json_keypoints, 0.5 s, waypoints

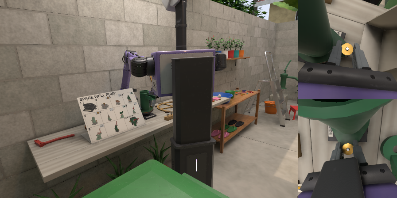R 494 113 881, -30 32 -90, 73 68 0, 28. L 418 240 881, -57 -46 -68, -63 78 0, 29. Base. Camera -929 364 1282, 96 -16 -23, -17 -98 -5
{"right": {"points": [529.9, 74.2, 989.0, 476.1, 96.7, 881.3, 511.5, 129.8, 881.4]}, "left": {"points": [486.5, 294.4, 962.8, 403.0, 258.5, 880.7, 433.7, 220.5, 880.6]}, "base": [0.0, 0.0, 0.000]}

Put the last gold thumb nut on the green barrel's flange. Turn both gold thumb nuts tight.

{"right": {"points": [529.9, 74.1, 989.0, 480.5, 100.8, 881.3, 507.5, 125.8, 881.4]}, "left": {"points": [438.7, 326.0, 963.1, 389.4, 248.0, 881.0, 446.6, 234.2, 880.9]}, "base": [0.0, 0.0, -0.001]}
